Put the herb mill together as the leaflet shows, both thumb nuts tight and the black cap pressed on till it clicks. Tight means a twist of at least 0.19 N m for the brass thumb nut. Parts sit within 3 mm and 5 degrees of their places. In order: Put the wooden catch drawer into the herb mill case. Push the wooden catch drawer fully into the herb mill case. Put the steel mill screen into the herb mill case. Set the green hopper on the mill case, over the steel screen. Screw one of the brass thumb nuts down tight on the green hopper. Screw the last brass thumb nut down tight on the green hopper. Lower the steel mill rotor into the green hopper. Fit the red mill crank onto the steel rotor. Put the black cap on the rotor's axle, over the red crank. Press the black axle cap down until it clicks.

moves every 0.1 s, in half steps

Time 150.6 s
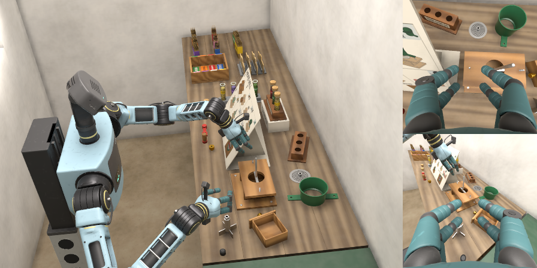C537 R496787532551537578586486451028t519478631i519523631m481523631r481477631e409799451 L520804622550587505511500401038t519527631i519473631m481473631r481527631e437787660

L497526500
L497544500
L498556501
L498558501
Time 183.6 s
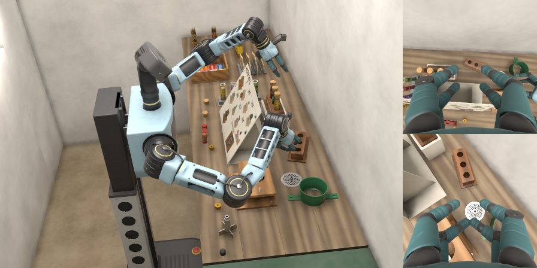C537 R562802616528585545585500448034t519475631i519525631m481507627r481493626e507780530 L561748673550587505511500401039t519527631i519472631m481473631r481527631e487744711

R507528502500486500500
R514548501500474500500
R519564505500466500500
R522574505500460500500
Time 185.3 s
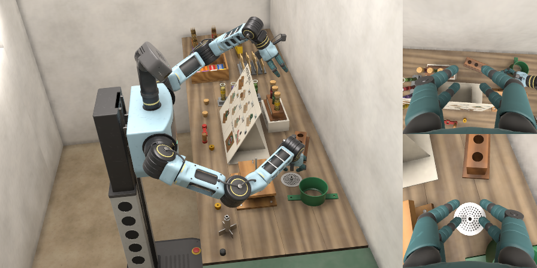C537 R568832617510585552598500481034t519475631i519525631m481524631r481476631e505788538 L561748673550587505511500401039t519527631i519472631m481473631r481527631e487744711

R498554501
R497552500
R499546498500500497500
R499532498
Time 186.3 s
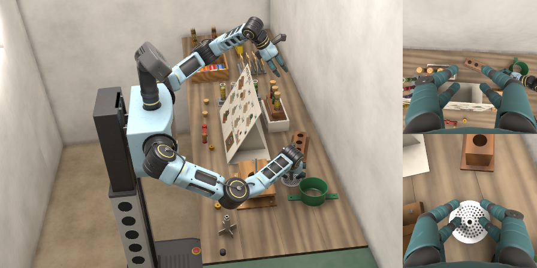C537 R568841618510585552598499481034t519475631i519525631m481524631r481476631e504791539 L561748673550587505511500401039t519527631i519472631m481473631r481527631e487744711

Rm500489497r500511497
Rm500489497r500511497
Rm500489497r500511497
Rm500491498r500510497
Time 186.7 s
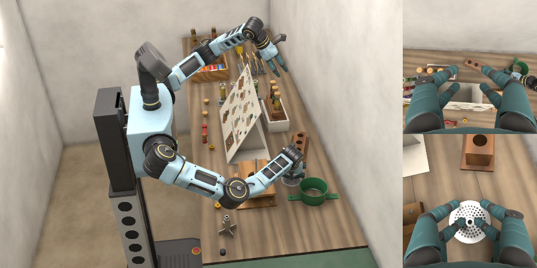C537 R568841618510585552598499481034t519475631i519525631m481515629r481485629e504791539 L561748673550587505511500401039t519527631i519472631m481473631r481527631e487744711

Rm500492497r500510496
Rm500491497r500510496
hold
hold
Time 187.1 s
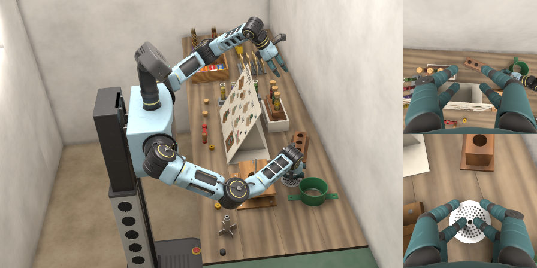C537 R568841618510585552598499481034t519475631i519525631m481513629r481487629e504791539 L561748673550587505511500401039t519527631i519472631m481473631r481527631e487744711

R497478500
R496454498
R488422495500504500500
R475402489500510500500
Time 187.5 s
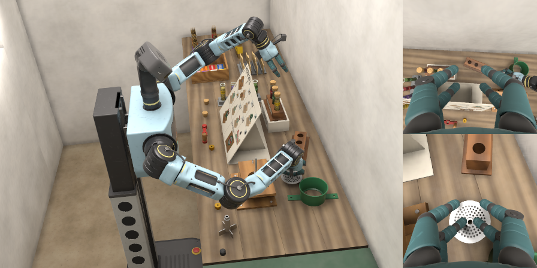C537 R568837617511585552598499481034t519475631i519525631m481513629r481487629e505789538 L561748673550587505511500401039t519527631i519472631m481473631r481527631e487744711

R460386486500516500500e500476453
R449376482501520502500e499476452
R445370481501522502500
R441370479500522503500
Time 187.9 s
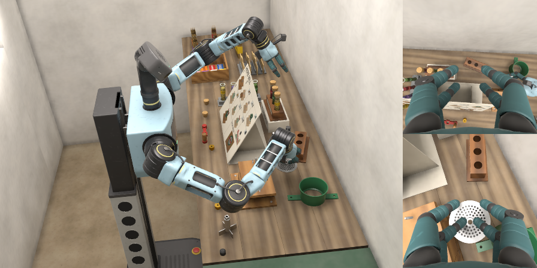C537 R561816615516585551596499471034t519475631i519525631m481513629r481487629e504785529 L561748673550587505511500401039t519527631i519472631m481473631r481527631e487744711

R437372477498524501500
R430378475498528501500
R413402471500534500500
R398430465501540502500
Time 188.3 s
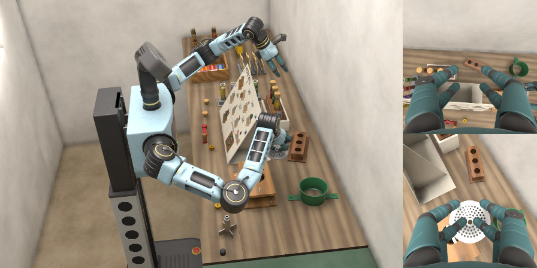C537 R552798611522585548591499459034t519475631i519525631m481514629r481487629e504779522 L561748673550587505511500401039t519527631i519472631m481473631r481527631e487744711

R390466461501542502500
R395492465500540503500
R424518475500530503500
R454532486500518503500
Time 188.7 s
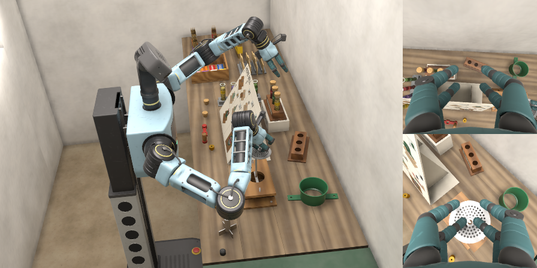C537 R534792605534584542578500438034t519475631i519525631m481514629r481487629e500778515 L561748673550587505511500401039t519527631i519472631m481473631r481527631e487744711

R478528492
R490518498
hold
hold
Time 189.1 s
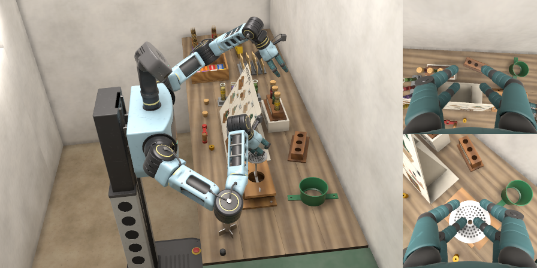C537 R532796604534585540576500435034t519475631i519525631m481514629r481487629e499780514 L561748673550587505511500401039t519527631i519472631m481473631r481527631e487744711

hold
hold
R498504501496500498500
R498506504493500498500
R498508504493500498500
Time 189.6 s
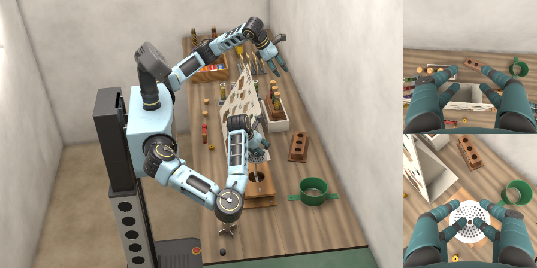C537 R532796604535585539576499435034t519475631i519525631m481514629r481487629e500780514 L561748673550587505511500401039t519527631i519472631m481473631r481527631e487744711

R498510501
R497512500
R497512500
R497510500
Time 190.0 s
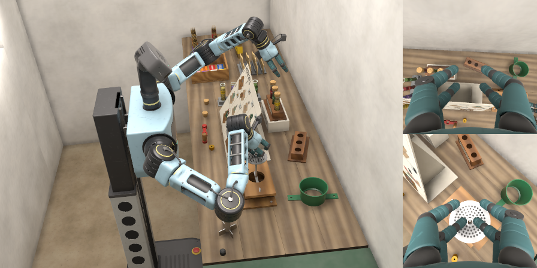C537 R532797605535586537576497435034t519475631i519525631m481514629r481487629e500780515 L561748673550587505511500401039t519527631i519472631m481473631r481527631e487744711

R499508498
R499508498
hold
R497506500
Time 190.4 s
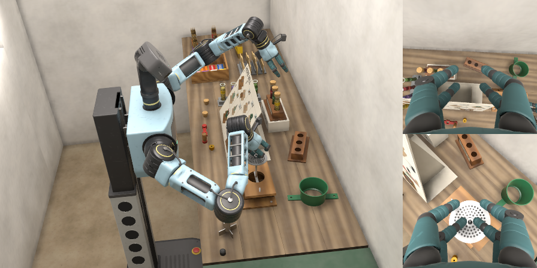C537 R532799605535586538576497435034t519475631i519525631m481514629r481487629e500781515 L561748673550587505511500401039t519527631i519472631m481473631r481527631e487744711

R497506500
R497508500
R499510498
hold
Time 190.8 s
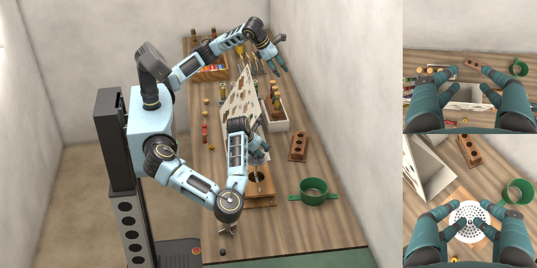C537 R532800605535586537576497435034t519475631i519525631m481514629r481487629e499781514 L561748673550587505511500401039t519527631i519472631m481473631r481527631e487744711

hold
R497502500
hold
hold
R497518500
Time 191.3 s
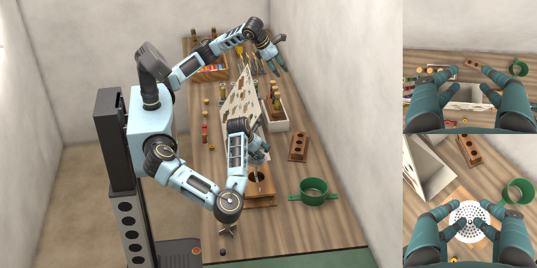C537 R532800605535586537576497435034t519475631i519525631m481514629r481487629e499781514 L561748673550587505511500401039t519527631i519472631m481473631r481527631e487744711

R497538500
R497558500
R497568500
R497572500
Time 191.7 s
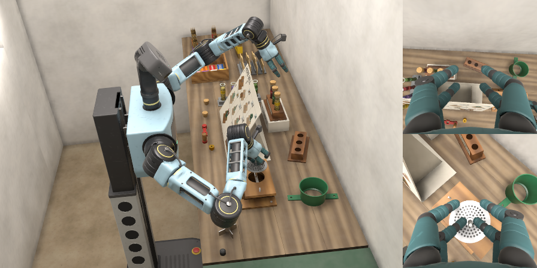C537 R532809605535586537576498435034t519475631i519525631m481514629r481487629e497784513 L561748673550587505511500401039t519527631i519472631m481473631r481527631e487744711

R499574498
R499566498
R499558498
R497544500
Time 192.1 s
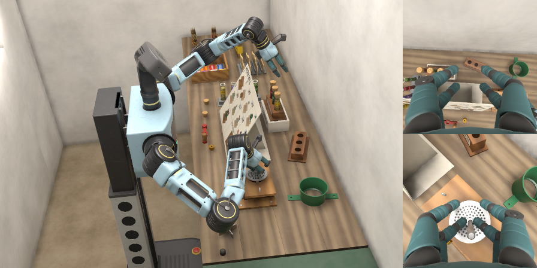C537 R532820605535586537576498435034t519475631i519525631m481514629r481487629e494788512 L561748673550587505511500401039t519527631i519472631m481473631r481527631e487744711

R497534500
hold
hold
hold
hold
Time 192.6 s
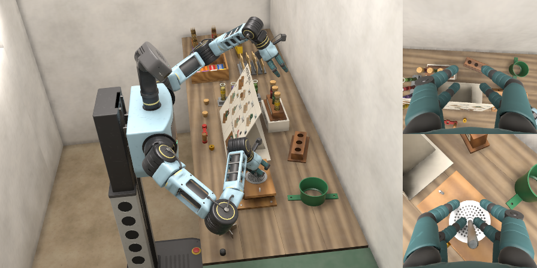C537 R532823605535586537576497435034t519475631i519525631m481513629r481487629e493789512 L561748673550587505511500401039t519527631i519472631m481473631r481527631e487744711

Rm500496498r500505498
R499500498m500501500r500499500
R499480498t500502500i500498500
R499454498m500499500
R498424501m500499500r500501500
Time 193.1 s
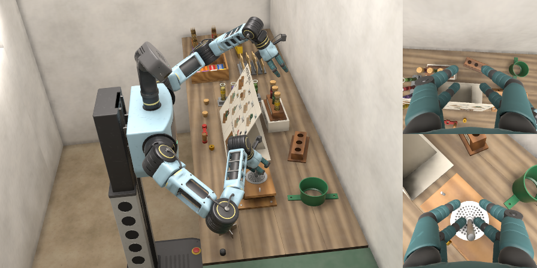C537 R532819604535586537576497435031t519477631i519524631m481514629r481486629e494788512 L561748673550587505511500401039t519527631i519472631m481473631r481527631e487744711

R498406501m500506501r500494501
R498398501m500507501r500493501
R497398500m500507501r500493501
R497416500m500505501r500495501
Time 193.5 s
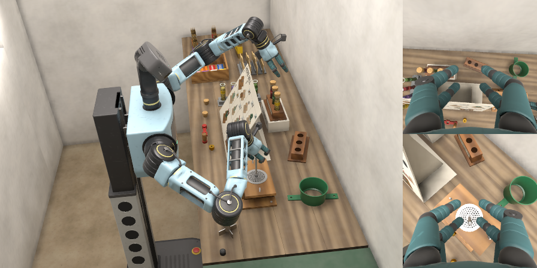C537 R532802605535586538576497435030t519477631i519523631m481520630r481480630e498783513 L561748673550587505511500401039t519527631i519472631m481473631r481527631e487744711

R497436500e518480516
R498462501
hold
hold
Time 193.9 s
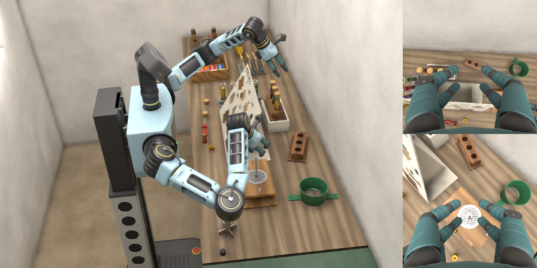C537 R532796605535586537576497435030t519477631i519523631m481523631r481478631e500780515 L561748673550587505511500401039t519527631i519472631m481473631r481527631e487744711

hold
hold
R501498494498510501500t500488500i500512500m500513500r500487500
R507492489500518503500t500476500i500524500m500525500r500475500
R514486483499530506500t500466500i500534500m500534500r500466500
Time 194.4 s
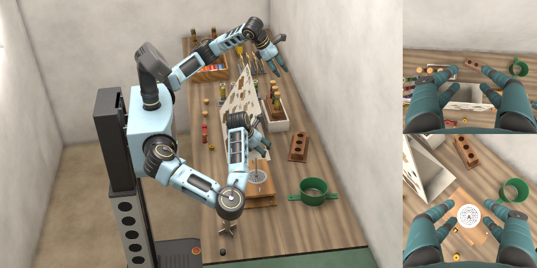C537 R533795604536586535572498431061t519460632i519538632m481538632r481462632e501779516 L561748673550587505511500401039t519527631i519472631m481473631r481527631e487744711

R519482479499538506500t500469500i500533500m500533500r500467500
R524482475499544506500i500523499
R528482474498548507500t500491499r500488499
R531486474498548507500
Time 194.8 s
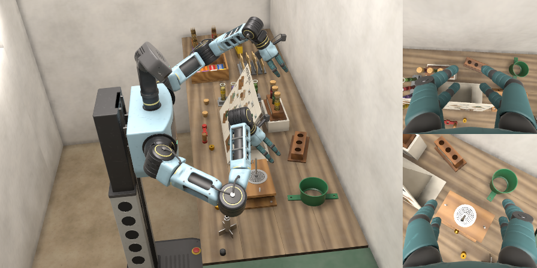C537 R537792600540588525553500415112t519435631i519565631m481565631r481435631e503777518 L561748673550587505511500401039t519527631i519472631m481473631r481527631e487744711

R534488475498548507500e514476514
R539496475498548507500e513470510
R545500476498550507500e513474513
R553510477498550507500e513484518
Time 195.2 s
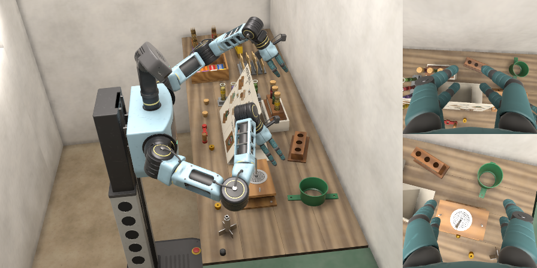C537 R544791596541590513528501404112t519434631i519566631m481566631r481434631e505773520 L561748673550587505511500401039t519527631i519472631m481473631r481527631e487744711

R563522476499548506500e511494522
R579540476499548506500
R593556477499548506500
R604570478499548506500
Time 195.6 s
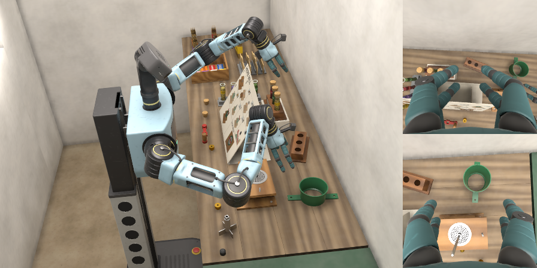C537 R557797592539592502500502400112t519434631i519566631m481566631r481434631e507773524 L561748673550587505511500401039t519527631i519472631m481473631r481527631e487744711

R610576479499546506500
R613578479499546506500
R610580479499544506500
R594582482498538504500
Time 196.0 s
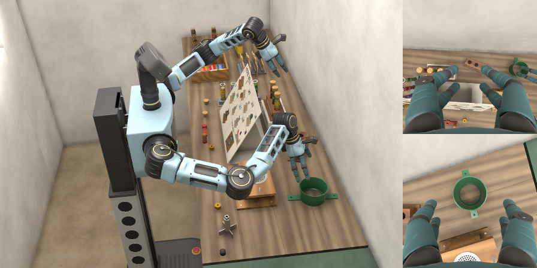C537 R576810588533594492474501403112t519434631i519566631m481566631r481434631e509774534 L561748673550587506511500401039t519527631i519472631m481473631r481527631e487744711

R574584486498530501500
R546574490500520500500
R523560494
R506540498
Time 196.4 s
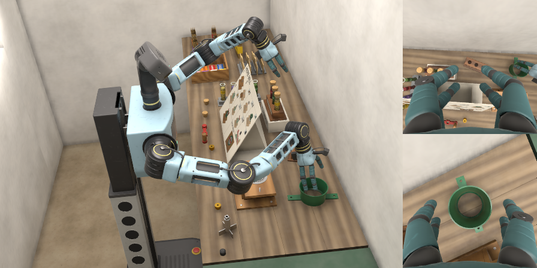C537 R584821587531594488463500407112t519434631i519566631m481566631r481434631e510776542 L561748673550587505511500401039t519527631i519472631m481473631r481527631e487744711

hold
hold
hold
hold
R502518499499500498500
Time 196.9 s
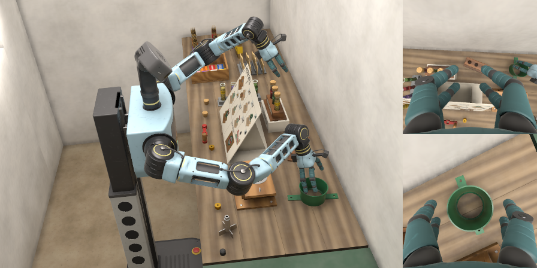C537 R584823587532594488463500407112t519434631i519566631m481566631r481434631e510777542 L561748673550587505511500401039t519527631i519472631m481473631r481527631e487744711

R502534499
R502550499
R499556498
R499552498
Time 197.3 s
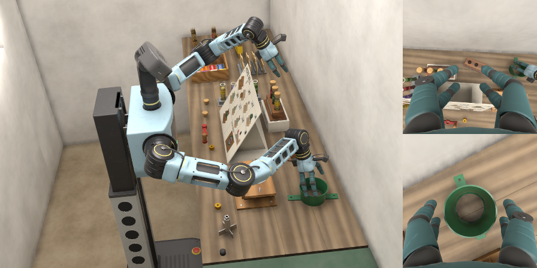C537 R584828587532594487463500407112t519434631i519566631m481566631r481434631e509779543 L561748673550587505511500401039t519527631i519472631m481473631r481527631e487744711

R497546500
R497530500
hold
hold
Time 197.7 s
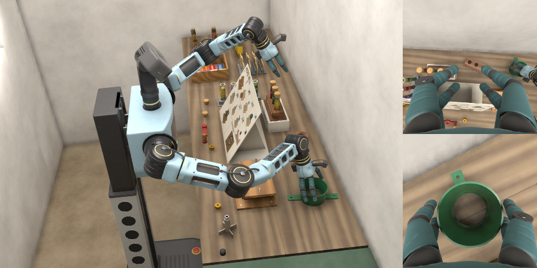C537 R584835587532594487463500407112t519434631i519566631m481566631r481434631e509781543 L561748673550587505511500401039t519527631i519472631m481473631r481527631e487744711

R499502498
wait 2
Rt500512500i500488500m500488500r500512500
hold
Rt500511500i500489500m500501500r500501500
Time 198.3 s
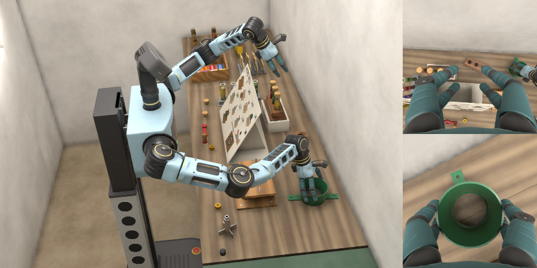C537 R584835586532594487463500407104t519440631i519561631m481562631r481438631e509781543 L561748673550587505511500401039t519527631i519472631m481473631r481527631e487744711

Rt500502501i500495502m500496502r500504502
Rt500508503i500484504m500483504r500515504
Rt500515503i500473505m500470504r500528504
Rt500518503i500471504m500470504r500528504
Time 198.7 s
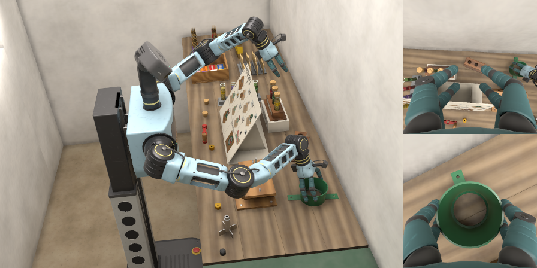C537 R584835586532594487463500407101t519442631i519559631m481559632r481440632e509781543 L561748673550587505511500401039t519527631i519472631m481473631r481527631e487744711

R497496500m500473504
R497480500
R499462498m500474503r500527503
R499452498
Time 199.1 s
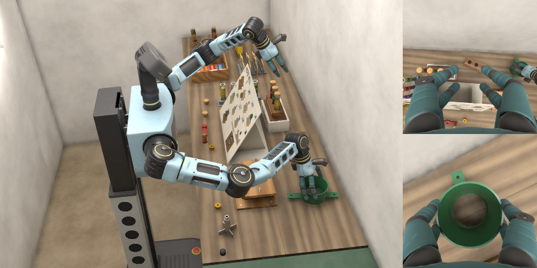C537 R584832586532594487463500407100t519442631i519559632m481559632r481441632e509780543 L561748673550587505511500401039t519527631i519472631m481473631r481527631e487744711

R497450500
R497466500
hold
hold
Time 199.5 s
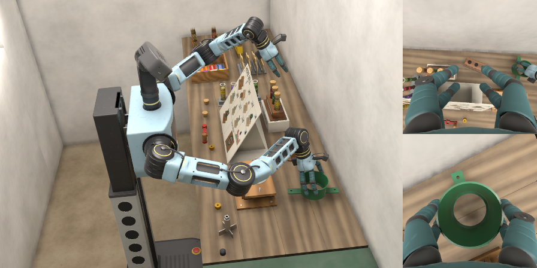C537 R584827587532594487463500407100t519442631i519559632m481559632r481441632e510778542 L561748673550587505511500401039t519527631i519472631m481473631r481527631e487744711

hold
R497498500
hold
R497496500 L497498500
R499488498e498492504 L497488500e502488499
R499472498e498478504 L497474500e502474499
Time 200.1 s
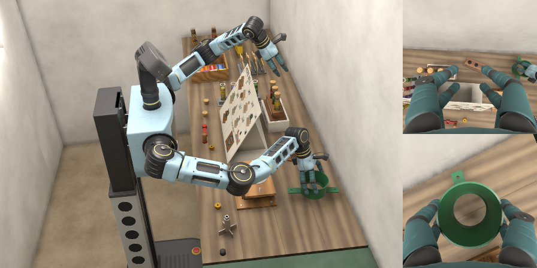C537 R584826586532594487463500407100t519442631i519559632m481559632r481441632e510778542 L561747673550587505511500401039t519527631i519472631m481473631r481527631e487744711

R497456500e500460503 L496458498e500456500
R497442500e501446502 L496444498e500446497
R497434500e503440500 L497434500e502440496
R497436500e501440502 L497436500e502440496
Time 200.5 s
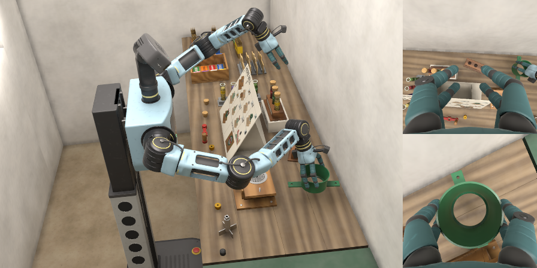C537 R584816586532594487463500407100t519442631i519559632m481559632r481441632e510770542 L561738673550587505511500401039t519527631i519472631m481473631r481527631e487736711

R497438500e501440502 L499438498e502440496
R497440500e501442502 L497444500e502442499
R497442500e501444502 L497444500e502444499
R497446500e500446503 L497450500e500448500
